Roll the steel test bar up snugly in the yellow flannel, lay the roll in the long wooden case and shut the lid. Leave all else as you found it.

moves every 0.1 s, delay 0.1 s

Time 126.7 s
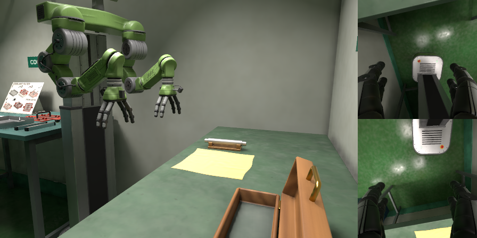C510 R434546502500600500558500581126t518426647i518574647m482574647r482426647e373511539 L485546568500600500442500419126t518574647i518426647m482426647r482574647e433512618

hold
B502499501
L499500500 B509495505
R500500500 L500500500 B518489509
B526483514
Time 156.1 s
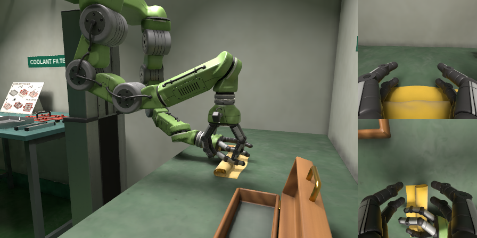C510 R533556429500600500409500540055t518464647i518535647m482535647r482465647e462516447 L559567458589521460459500409080t518548647i518452647m482451646r482548647e470537552

L524507491
L524507491
L519506493
L513504496
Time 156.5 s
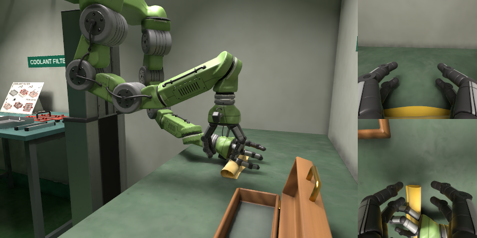C510 R533556429500600500409500540055t518464647i518535647m482535647r482465647e462516447 L569568453589522460459500409080t518548647i518452647m482452647r482548647e474537544

L505495499m500501500
L497485503
L484481508
L471485513
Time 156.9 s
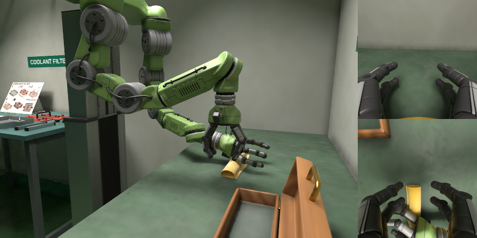C510 R534557428500600500409500540055t518464647i518535647m482535647r482465647e462516447 L570565453589521460459500409080t518548647i518452647m482452647r482548647e475537542

L464489517m500499500
L464491517
L477495510
L492498503
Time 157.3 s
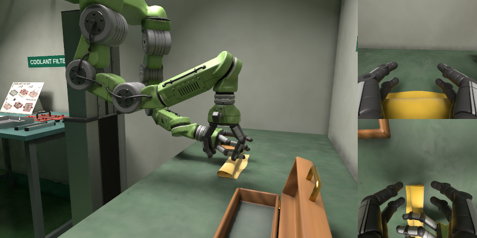C510 R533556429500600500409500540055t518464647i518535647m482535647r482465647e462516447 L556561460589521460459500409080t518548647i518452647m482452647r482548647e470535553

hold
hold
L495504502
L491509504
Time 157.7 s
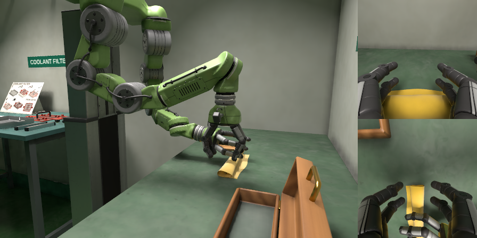C510 R534557428500600500409500540055t518464647i518535647m482535647r482465647e462516447 L556561460589521460459500409080t518548647i518452647m482452647r482548647e469535554

L489512505
L492511504
L500507500
L509505496
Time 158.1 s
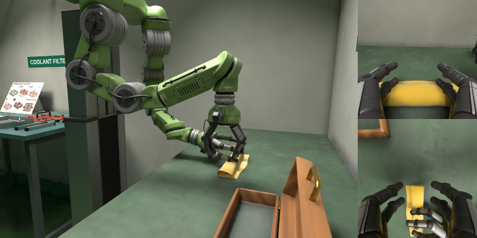C510 R533556429500600500409500540055t518464647i518535647m482535647r482465647e462516447 L552565461589520460459500409080t518548647i518452647m482451646r482548647e469535556

L518506493m500501500
L524507490
L527507489
L528507489
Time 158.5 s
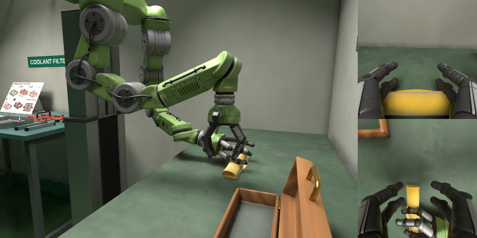C510 R533556429500600500409500540055t518464647i518535647m482535647r482465647e462516447 L561566457589520460459500409080t518548647i518452647m482451646r482548647e471536551

L527507489m500501500
L527508489
L527508490
L527508490m500501501
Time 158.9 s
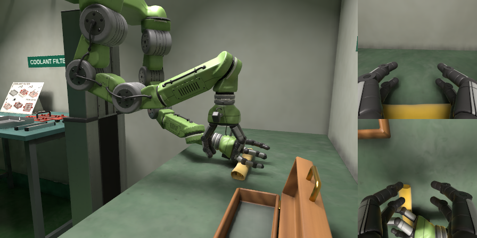C510 R533556429500600500409500540055t518464647i518535647m482535647r482465647e462516447 L572567452589521460459500409080t518548647i518452647m482452646r482548647e476537541

L527508490
L526507490
L520507492m500501500
L514504495
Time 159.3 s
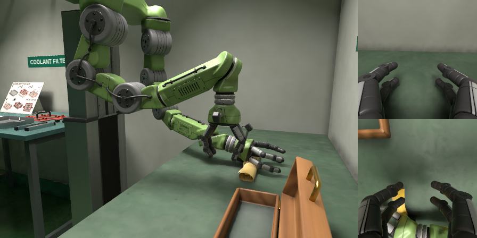C510 R533556429500600500409500540055t518464647i518535647m482535647r482465647e462516447 L584568447589522460459500409080t518548647i518452647m482452647r482548647e483536532

L505495500
L496485504
L482480509
L468484515m500499500
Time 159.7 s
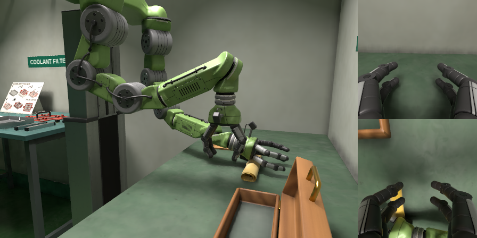C510 R534557428500600500409500540055t518464647i518535647m482535647r482465647e462516447 L585565446589522460459500409080t518548647i518452647m482453647r482548647e484535531

L460489519
L461492518
L474504512
L489515505
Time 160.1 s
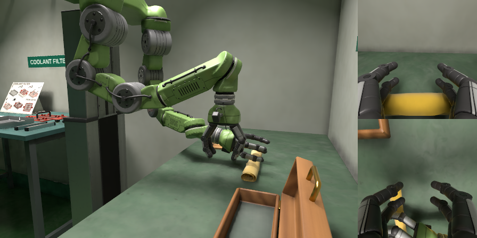C510 R533556429500600500409500540055t518464647i518535647m482535647r482465647e462516447 L569561453589521460459500409080t518548647i518452647m482452647r482548647e475535542

L502514499
L511506495
L518507493
L523508491
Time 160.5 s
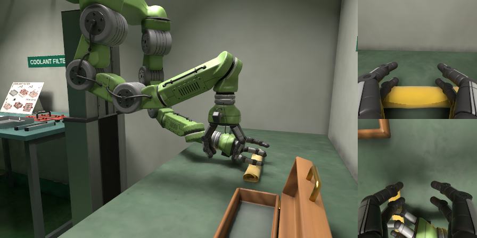C510 R533556429500600500409500540055t518464647i518535647m482535647r482465647e462516447 L572565452590520460459500409080t518548647i518452647m482452647r482548647e475536542

L526508490
L527508489
L527508489m500501499
L527508490
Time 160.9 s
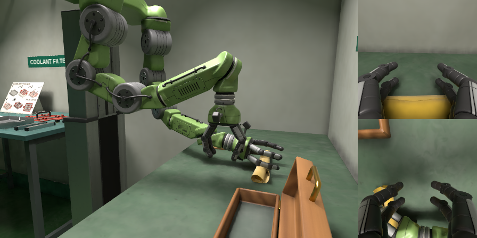C510 R533556429500600500409500540055t518464647i518535647m482535647r482465647e462516447 L583566447589520460459500409080t518548647i518452647m482451647r482548647e482536534

L526508490
L526509490
L526508490
L525508491
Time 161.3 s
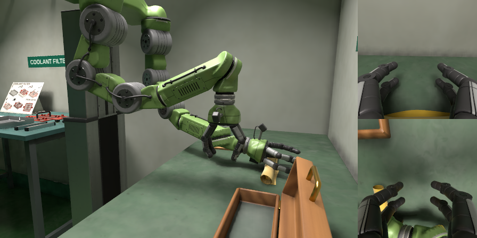C510 R533556429500600500409500540055t518464647i518535647m482535647r482465647e462516447 L595567442589521460459500409080t518548647i518452647m482452646r482548647e490534525

L520508493m500500501
L514507496
L506505499
hold
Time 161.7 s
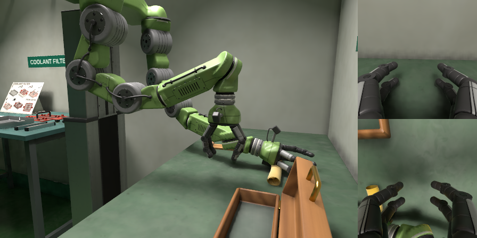C510 R533556429500600500409500540055t518464647i518535647m482535647r482465647e462516447 L603569438589522460459500409080t518548647i518452647m482452647r482548647e498531518

hold
hold
hold
hold
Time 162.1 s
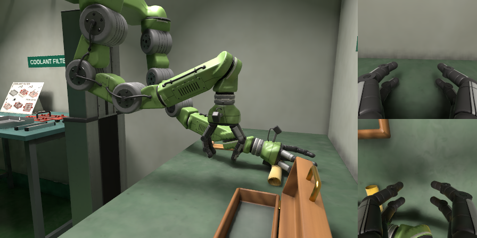C510 R533556429500600500409500540055t518464647i518535647m482535647r482465647e462516447 L603569438589523460459499409080t518548647i518452647m482452647r482548647e499530517

L498498504
L498490505
L499479511499498497500
R500499502 L499471521499496498500
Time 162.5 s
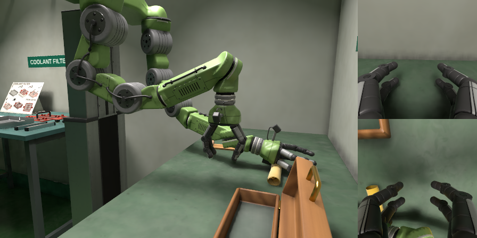C510 R534557428500600500409500540055t518464647i518535647m482535647r482465647e462516447 L603567439589522460459500409080t518548647i518452647m482452647r482548647e498530518

R508499505 L498471535500493498500
R518500509 L498474546500491499500
R531501513 L497477551500490499500
R540502516 L496478551500489499500
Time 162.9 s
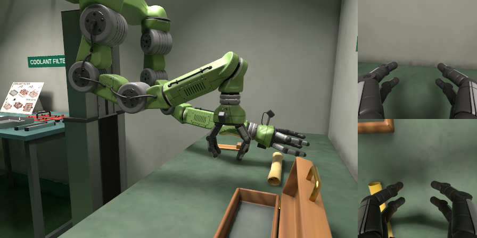C510 R539557431500600500409500540055t518464647i518535647m482535647r482465647e465515447 L602555454593521469469500405080t518548647i518452647m482452647r482548647e492529526

R545502517 L492481550500489499500
R546502518 L487482550500489500500
R545501518 L481483550500490500500
R544500518 L476484549500490499500
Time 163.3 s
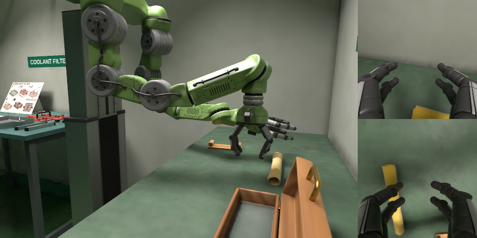C510 R558558438499600500409499540055t518464647i518535647m482535647r482465647e482513447 L598547476596521483483500401080t518548647i518452647m482452647r482548647e483528537

R544501518 L474486549500490499500
R543501517 L475487546500490499500
R536501514 L480490538500492499500
R526500510 L485493527500494499500
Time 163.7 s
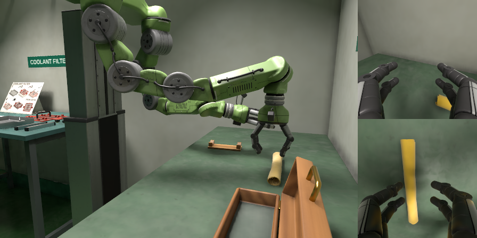C510 R577559445499600500409499540055t518464647i518535647m482535647r482465647e499508449 L588542496598521496496500400080t518548647i518452647m482452647r482548647e470527548

R513500505 L491496514
L496497505500498500500
L499498500
hold
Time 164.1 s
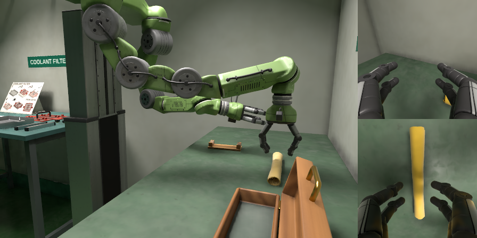C510 R582559447500600500409500540055t518464647i518535647m482535647r482465647e506504450 L585540502598521500500500400080t518548647i518452647m482452647r482548647e466526552

hold
hold
R499505500
R499511500t500501500i500499500m500499500r500501500
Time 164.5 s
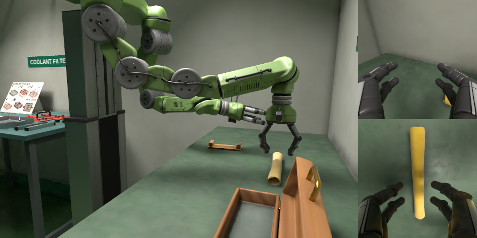C510 R582559447500600500409500540055t518464647i518535647m482535647r482465647e505505450 L585540501598521500500500400080t518548647i518452647m482452647r482548647e466526552

R498515499
R498516499
R499517500t500504499i500494499m500494499r500506499
R499518500t500502500i500498500m500498500r500502500
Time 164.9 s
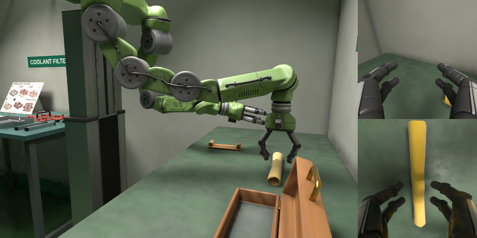C510 R582566447500600500409500540053t518465647i518535647m482535647r482465647e505507450 L585540501598521500500500400080t518548647i518452647m482452647r482548647e466526552

R499517500t500504499i500495499m500495499r500505499
R499515500t500502500i500498500m500498500r500502500
R499511500i500497500m500496500r500504500
R498508500t500508499i500488498m500488498r500512498
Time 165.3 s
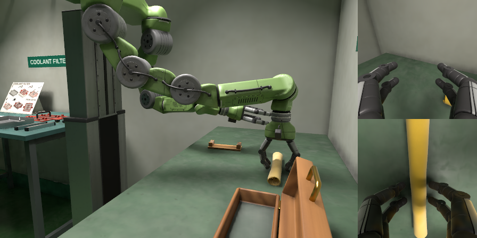C510 R582573447500600500409500540045t518469646i518530646m482530646r482470646e505509450 L585540501598521500500500400080t518548647i518452647m482452647r482548647e466526552

R498504500t500501500i500498500m500498500r500502500
Rt500507499i500490498m500490498r500509498
Rt500497501i500506502m500506502r500493502
Rt500500501i500501502m500501502r500499502
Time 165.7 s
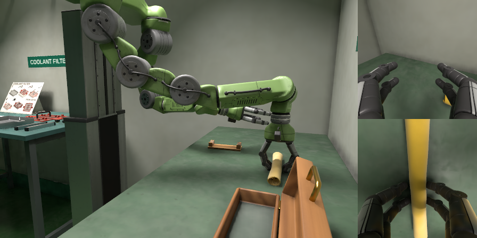C510 R582574447501600500409501541033t518474645i518523645m482523645r482477645e505510450 L585540501598521500500500400080t518548647i518452647m482452647r482548647e466526552

Rt500505502i500496502m500496502r500504502
Rt500511501i500490501m500490501r500510501
Rt500512500i500489500m500489500r500511500
Rt500506498i500491498m500491498r500509498
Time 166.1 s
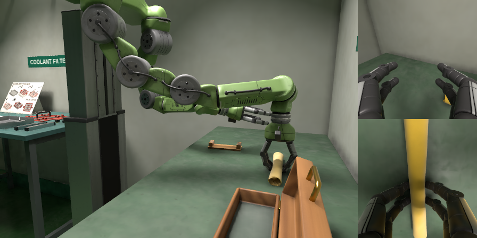C510 R582573447501600500409501541024t518480647i518520647m482520647r482480647e505509450 L585540501598521500500500400080t518548647i518452647m482452647r482548647e466526552

Rt500517493i500476491m500475490r500525490
Rt500527487i500464481m500463480r500538480
Rt500529486i500461479m500460478r500540478
hold
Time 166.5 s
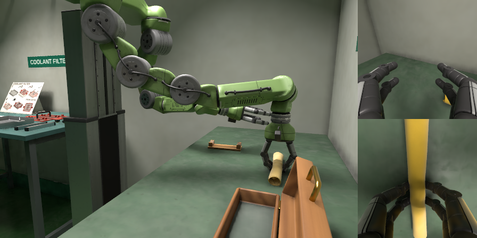C510 R582573447501600500409500541022t518481647i518519646m482520647r482481647e505509450 L585540501598521500500500400080t518548647i518452647m482452647r482548647e466526552

hold
hold
hold
hold
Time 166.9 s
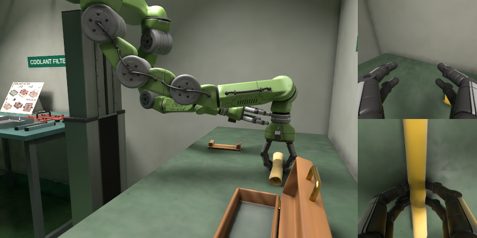C510 R582573447501600500409501541021t518482647i518519646m482519646r482481647e505510450 L585540501598521500500500400080t518548647i518452647m482452647r482548647e466526552

hold
R498498500m500461479
R498490500
R498479500
